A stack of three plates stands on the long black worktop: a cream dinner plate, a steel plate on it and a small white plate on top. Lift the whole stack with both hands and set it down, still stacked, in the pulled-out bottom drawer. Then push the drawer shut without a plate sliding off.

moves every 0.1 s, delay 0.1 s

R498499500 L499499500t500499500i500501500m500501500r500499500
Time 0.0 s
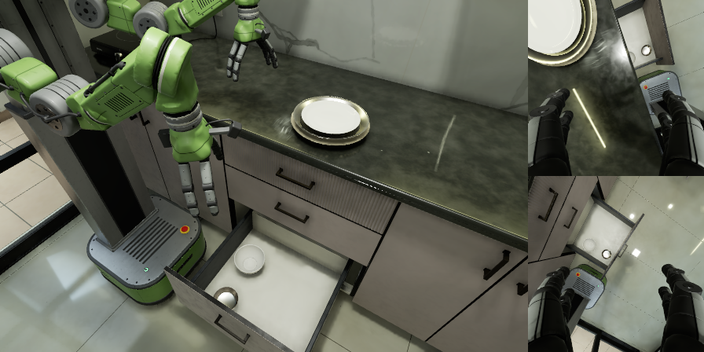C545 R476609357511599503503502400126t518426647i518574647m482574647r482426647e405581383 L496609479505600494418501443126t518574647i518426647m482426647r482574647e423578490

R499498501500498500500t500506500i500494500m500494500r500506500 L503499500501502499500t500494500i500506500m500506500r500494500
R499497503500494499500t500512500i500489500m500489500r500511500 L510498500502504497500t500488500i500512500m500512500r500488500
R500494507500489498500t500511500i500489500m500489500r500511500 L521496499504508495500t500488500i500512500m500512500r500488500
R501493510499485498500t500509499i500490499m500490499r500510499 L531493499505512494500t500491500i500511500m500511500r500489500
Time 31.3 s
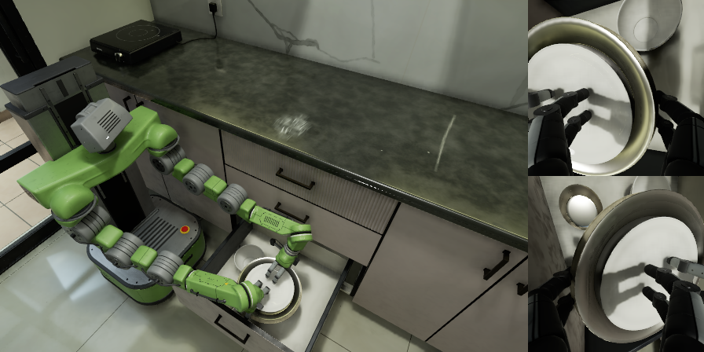C545 R496792371512593533560466572096t519437646i518549648m482549648r482438646e417743380 L518794401468594489558529576088t518559647i518455648m482456648r482561647e472730449

R501513504t500506501i500504500m500504500r500507502e502515501 L496512496t500495501i500495500m500495500r500491501e499516498
R502513505i500503499m500503499e502516501 L496513497t500496501i500493500m500493500r500493501e499517498
R501511505t500506501i500503499m500503499r500507501e502515501 L496511497t500496500i500493499m500493499r500494500e499516498
R501507504e502512501 L496508497t500496500i500494499m500494499r499495501e500514497
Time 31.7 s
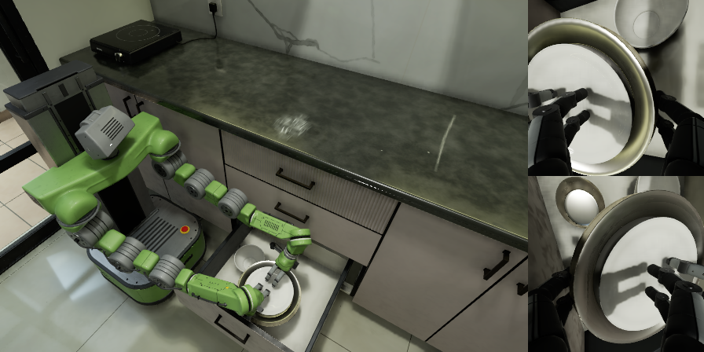C545 R496798371512593534560466572101t519436646i518553648m482553648r482436646e417750380 L518800401468594489558529576093t518561647i518452648m482452648r482562646e472737449

R501503503i500502500m500502500r500507501e502509500 L496503497i500495499e500511497
R501499503t500505501i500502500m500502500e502504500 L497499497t500496501i500496500m500496500r500494501e500505497
Ri500501500m500501500e502500501 Li500497500r500494501e500500498
Rt500508501i500497500m500497500r500512502 Lt500496501
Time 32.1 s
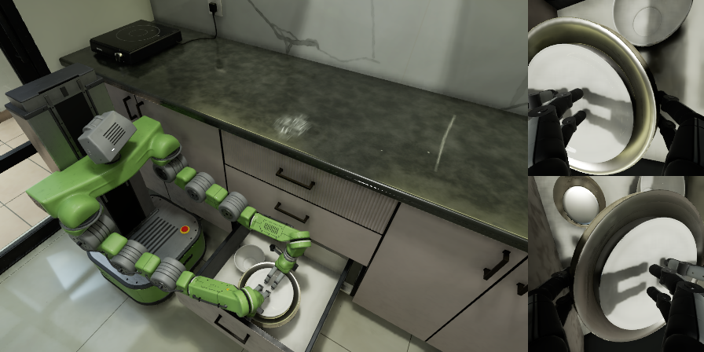C545 R496802372513593534560466572104t519436646i518556647m482556647r482435645e417754380 L518804401468594488558529576102t518563646i518445647m482446647r482565646e472743449

Rt500512502i500491501m500491501r500518503
Rt500515502i500487501m500487501r500522503 L497496498t500492501i500504500m500504500r500487502
R501496503t500511502i500491501m500491501r500517503 Lt500488502i500510501m500510501r500481503
R502500503500498499500t500506501i500499500m500499500r500511501 L497500498500498500500t500484502i500515501m500515501r500476503
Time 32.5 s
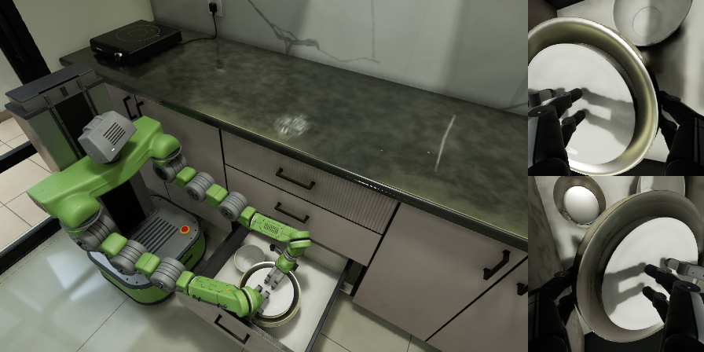C545 R496802371513593533560466572089t519441647i518547648m482547648r482441647e417754380 L518804401468594489558529576102t518564646i518446647m482446647r482566645e472743449

R504506503500497499500t500503501i500505500m500505500r500506501 L496505498500497500500t500486502i500510500m500510500r500479503
R507513503500495499500t500503500i500508499m500508499r500505500 L496512497499495500500t500490501i500502500m500502500r500485502
R509517502499494500500i500507499m500507499r500506501 L495517496499494499500t500495501i500494500m500494500r500491502
R509517502498493499500t500506501i500505499m500505499r500507501 L495519496498494499500t500496501i500491500m500492500r500494502
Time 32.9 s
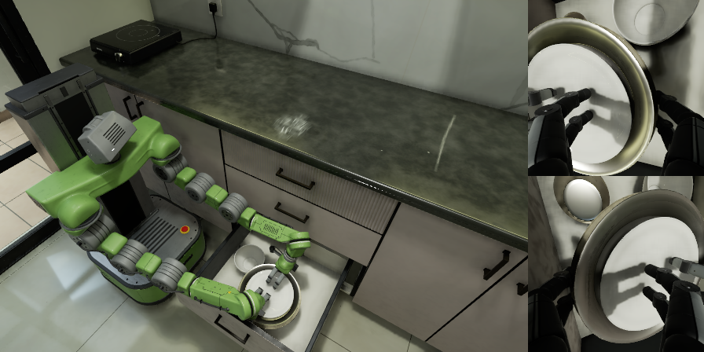C545 R497807371511593534556466575098t519436646i518550648m482550648r482437646e419754379 L518808401469594487554529579087t518559647i518456648m482456648r482560646e472746449

R508515501496493499500i500504500m500504500r500507502 L495518496496494499500t500496500i500492499m500492499r500495501
R506512500495493498500t500506502i500503500m500503500 L495515496495493499500t500496500i500494499m500494499r500494501
R505509499495494498500 L494514495494493499500
R504508500495494498500 L494513496494494499500t500495501i500497500m500497500r500493501
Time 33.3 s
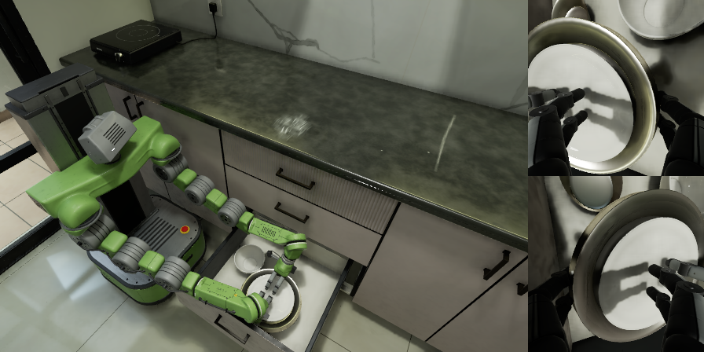C545 R500814369509595531549469582104t519435646i518555647m482555647r482434645e422751379 L517817401471593480547533582100t518563646i518447647m482448647r482565646e469757452

R504506502494494499500t499510501i500496500m500496500r500515502 L495512497495495498500i500497500m500497500
R503506504494495499500t499514502i500490501m500490501r500521503 L495510499496496498500t500495501r500493501
R503506505495496498500t500515502i500487501m500487501r500523503 L495509500496496498500r500492502
R502508506497496498500t500511501i500493500m500493500r500517502 L495509500496496499500t500491502i500504500m500504500r500485503
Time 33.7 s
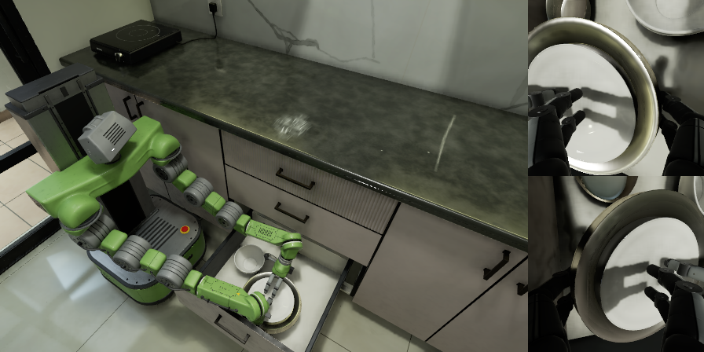C545 R501819368507597525542475587094t518440646i518550648m482550648r482439646e424749380 L516823401474592472542537583105t518565645i518444647m482445647r482568645e465768456

R501508507498496499500t500505501i500501500m500501500r500510502 L495509500497497499500t500486502i500511500m500511500r500478503
R501507508498497499500t500502501i500506500m500506500r500506501 L495507500498497499500t500480502i500518500m500518500r500470503
R501506509499497499500i500508500m500508500r500504501 L495506500t500480502i500517500m500517500r500470503
R501506509t500504500i500506499m500506499r500505500 L496504499499498499500t500486502i500506501m500506501r500479503
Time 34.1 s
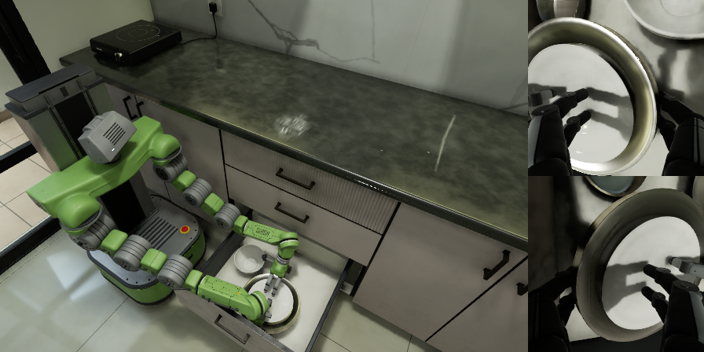C545 R501823368507597522539477589092t519439646i518547648m482547648r482440647e424751381 L515828403476592468538539584092t518561646i518453647m482454647r482563645e462775459

R501505510500497500500t500506501i500505499m500505499r500507501 L496503498t500493501i500495500m500495500r500488502
R501504510i500504499m500504499 L495503499499499500500t500497500i500489500m500490500r500493501
R501502510500498499500t500507502r500509502 L496502499500499500500t500498501i500489500m500489500r500495501
R500501508i500502500m500502500r500509502 L497499498t500497501i500491500m500491500r500495501
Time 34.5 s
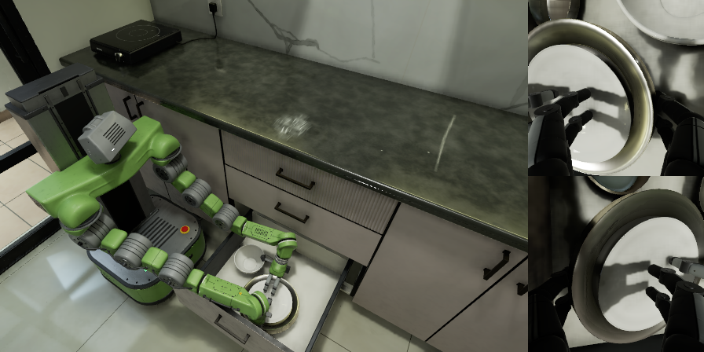C545 R501827370506597522536477590104t519434645i518554647m482554647r482434645e425749381 L514832405476591467536540584089t518560646i518454648m482455648r482560646e460778461

L498496497t500496501i500493500m500493500r500495501
Rt500509501i500498500m500498500r500512502 Li500495499m500495499r500495501
Rt500513502i500491501m500491501r500519503 Lt500495500i500496499
Rt500514502i500488501m500488501r500522503 Lt500496500r500494501
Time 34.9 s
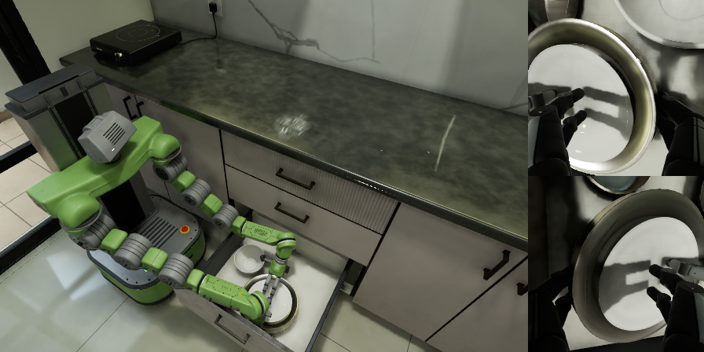C545 R501828371507597523535476591103t519436646i518554647m482555647r482435645e425751382 L513833405477592467535539585100t518563646i518446647m482447647r482564645e460779461

R500497503499500500500t500505501i500497501m500497501r500508502 Lt500498501i500500501m500500501r500497501
R500497502t500497499i500505499m500505499r500497499e501502502 L499496497t500500501i500501501m500500501r500499501
R499497502498499500500t500495499i500508499m500508499r500495499e502504503 L499496498500500499500t500500501i500500501m500499501r500499501
R499497500t500499500i500505499m500505499r500499499 L500496499t500500501i500499500r500499501
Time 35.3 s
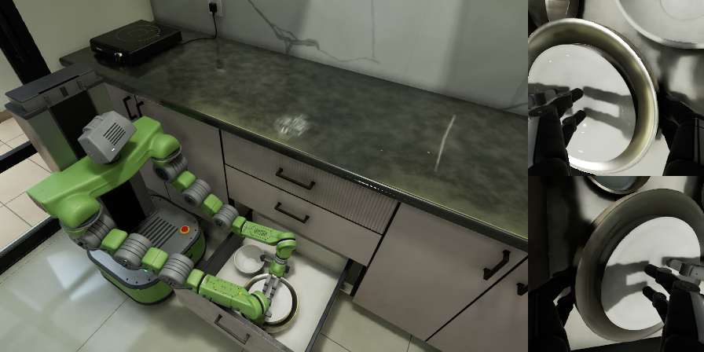C545 R501828371507597522535477591098t519436646i518550648m482550648r482436645e425751382 L513833405477591467535540585105t518566646i518445648m482446648r482568645e460779461

R498499500500500500500t500501501i500503500m500503500r500501501 L500499500500500500500t500501500i500497500m500498500r500499501
Rt500500501i500503500m500503500r500501501 Lt500503500i500495500m500496500r500501501
Rt500497500i500506500m500506500r500498501 Lt500501500i500494499m500494499r500499502
Rt500497500 Lt500498500i500495499m500494499
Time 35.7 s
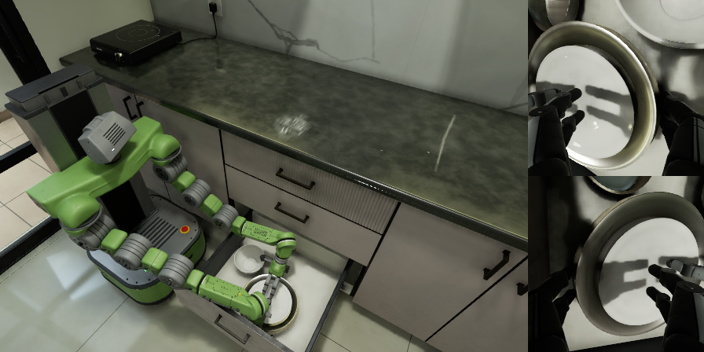C545 R501828371507597523535476590105t519434646i518555647m482555647r482431645e425751381 L513832405477592467535539585110t518568646i518442648m482443648r482570645e460779461

Rt500501500i500507500m500507500r500502501 Lt500496501r500498502
Rt500503501r500505501 Lt500499500i500495499m500495499r500500501
R499499501498500501500t499504501i500504500 L499500501
R499498501496500502500t499501501i500504500m500504500r500502501 Lt500502500i500495500m500495500r500502501
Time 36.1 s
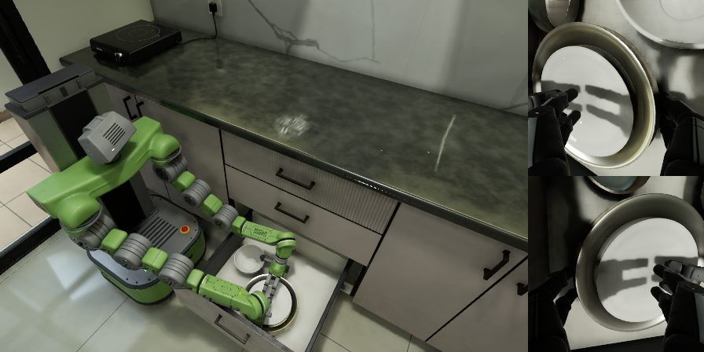C545 R501828371507597522535477591112t519434646i518562647m482562647r482433646e425751382 L514832405477592467535539585113t518566646i518436647m482437647r482569647e460779461

R498498500496500502500i500503499m500503499 L500499502500500500500m500497500r500503501
R497499498496500501500t500498500i500504499m500504499r500498500 L500499502501500500500t500502500i500497500m500497500r500505500
R497499496497500501500r500498500 L500499502m500498500r500505499
R496500496497500501500t500498500i500503500m500503500 L500498502501500500500r500505498
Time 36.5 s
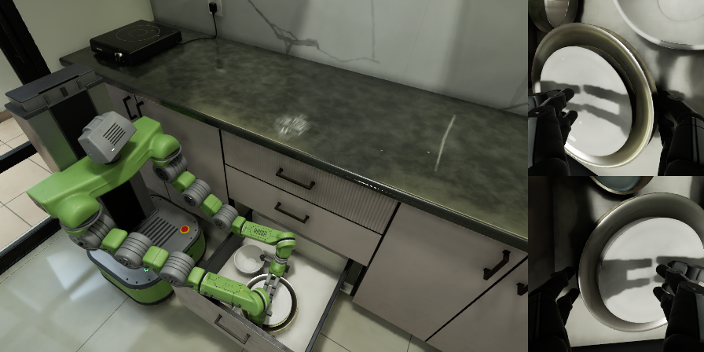C545 R501827370504598517536482592115t518434647i518565647m482565647r482434647e426750383 L514832405478592468536538585119t518568646i518432647m482433647r482571648e460779461

R496499496498500501500 L500498503
R495500497498500501500 Lr500500499
R497498496497500501500 L500499502501500500500r500497500
R497500497 L501498503502500499500r500495500
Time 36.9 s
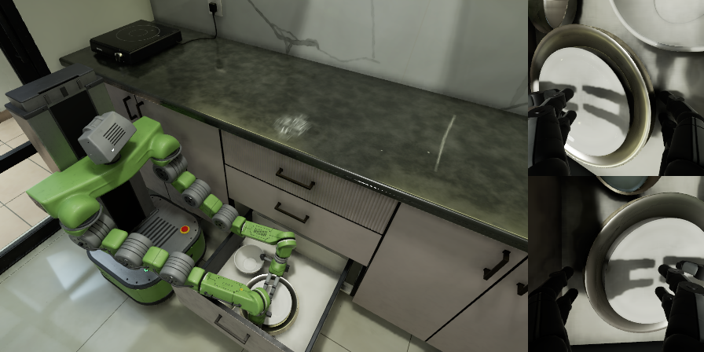C545 R499828368503599513536487592121t518432647i518568647m482568647r482432646e426751383 L514832406478592469536538586121t518569646i518432647m482431647r482574646e460779461

R498499498498500501500 L500498502502500499500r500496500
R497498498 L500497501503500499500r500497500
R499494499 L500493501504500498500
R500492499 L500489500504500498500
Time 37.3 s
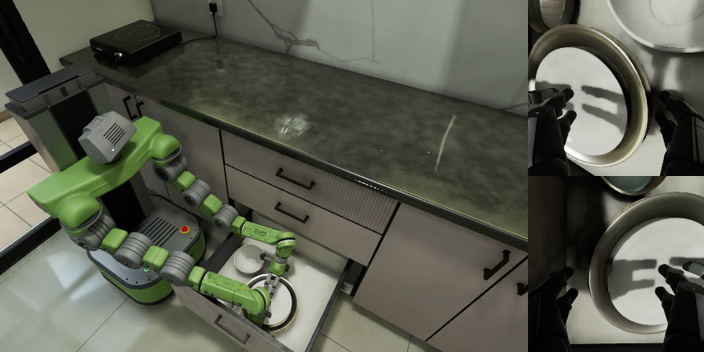C545 R499828367501599511536489593121t518432647i518568647m482568647r482432646e426750383 L514831407478593472536535587121t518569646i518432647m482431647r482569647e460779461

R501488500 L499486500503500499500
R500486500e499502499 L500483500503500499500
R501483500501500499500e499504499 L500481500503500499500
R501483499e500500498 L500480499503501499500
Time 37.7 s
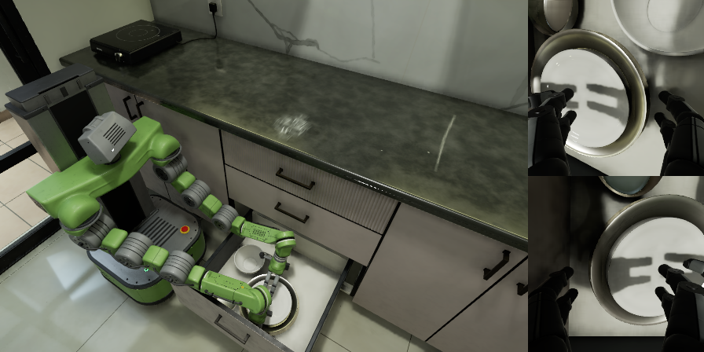C545 R500823367502599511536489593121t518432647i518568647m482568647r482432646e426748383 L514826407481595477536529589121t518569646i518432647m482431647r482569647e460778459

R501480499501500499500 L500479498503501500500
R501480500 L501479498504502500500
R500481500501500500500 L502479497504503501500
R501481500 L503479496504505501500
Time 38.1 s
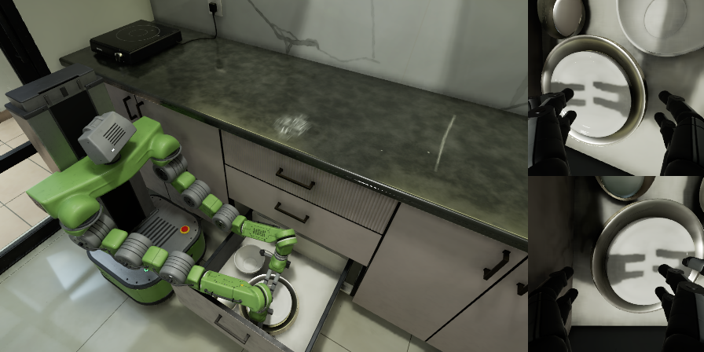C545 R501816366503599512536488592121t518432647i518568647m482568647r482432646e426749383 L515818406481596482538525589121t518569646i518432647m482431647r482569647e461773457

R500483499501500500500 L504481496504506501500
R500486499 L504483497503506501500
R499492500 L502490498
L500496500501501500500
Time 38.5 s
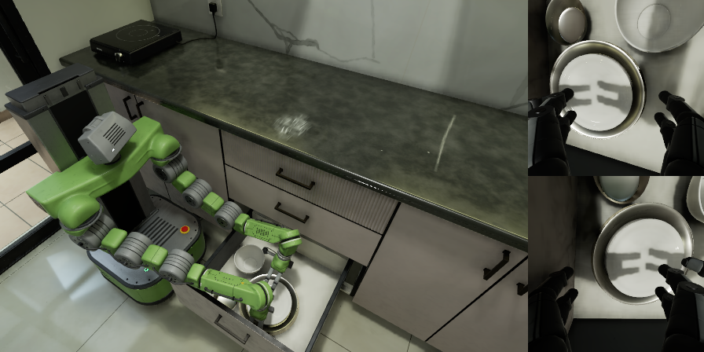C545 R502810366503599514536486592121t518432647i518568647m482568647r482432646e427744382 L516811405478597488545521587121t518569646i518432647m482431647r482569647e465764453

hold
L499498500500500500500
hold
hold
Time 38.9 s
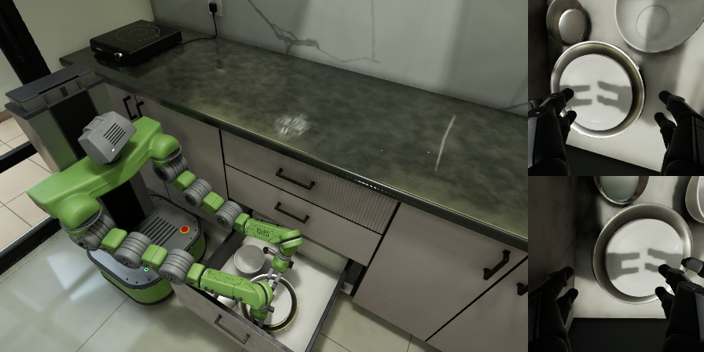C545 R502810366502599514536486592121t518432647i518568647m482568647r482432646e427744382 L516810405478597488545521587121t518569646i518432647m482431647r482569647e466762452

hold
L500499501
R499499501 L501500501
hold
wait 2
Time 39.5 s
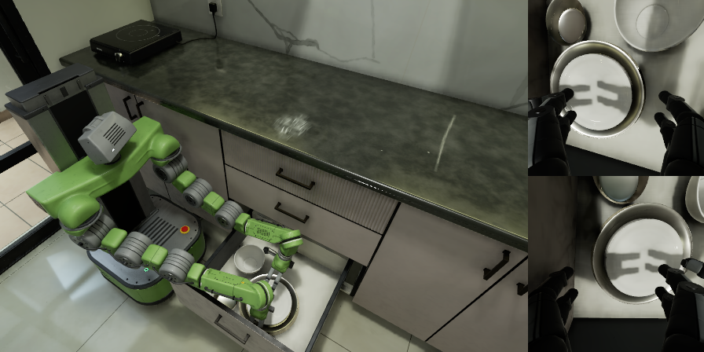C545 R502810366502599514536487592121t518432647i518568647m482568647r482432646e427744382 L517810405477597488545521587121t518569646i518432647m482431647r482569647e466762452

R498497500 L499496501
R498492500e499495500 L499491501e501492500
R499485500e500486500 L499485500e501485500
R499477501e500480500 L499478500e501480499
R498474501e500479500 L499475501e501478499
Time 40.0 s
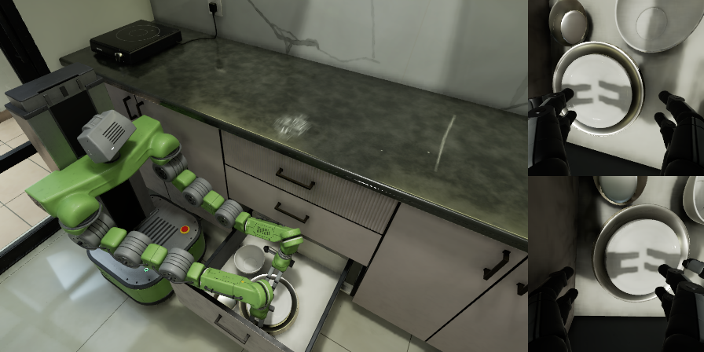C545 R502807366503599513536487592121t518432647i518568647m482568647r482432646e427741382 L517807405478597488545521587121t518569646i518432647m482431647r482569647e466759452

R498474501e499478500 L499474501e501476500
R498476501e500477500 L499475501e501476500
R498477500e500477499 L499477500e501477499
R498478500e500478499 L499477500e501478499
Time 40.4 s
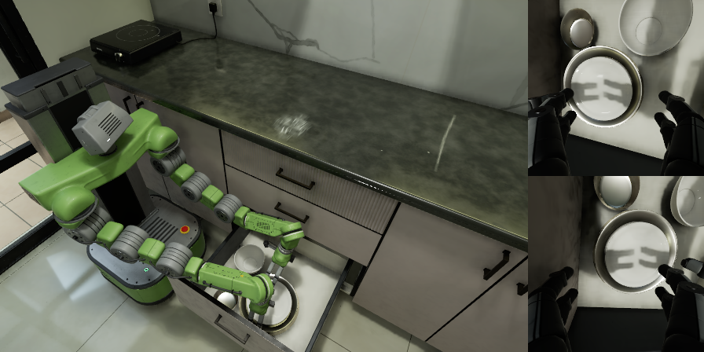C545 R502796366503599513536486592121t518432647i518568647m482568647r482432646e427733382 L517797405478597488545521587121t518569646i518432647m482431647r482569647e466750452

R498478500e500478499 L499477500e500478499
R498478501e500478500 L499478501e500478500
R499476501e500477500 L499477501e500477500
R499476500e500476500 L499477501e500478500
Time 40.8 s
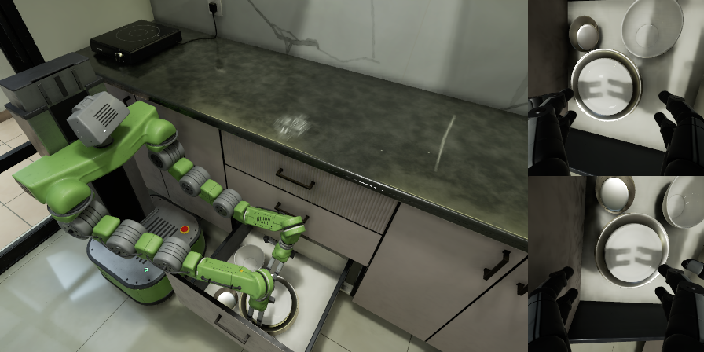C545 R502788366502599514536486592121t518432647i518568647m482568647r482432646e427724382 L517788405478597488545521587121t518569646i518432647m482431647r482569647e466741452

R498478500e500478499 L499478500e501479499
R498480500e500479499 L499479500e501479499
R498481501e500480500 L499480500e500480500
R499483501e500480500 L499484501e500482500
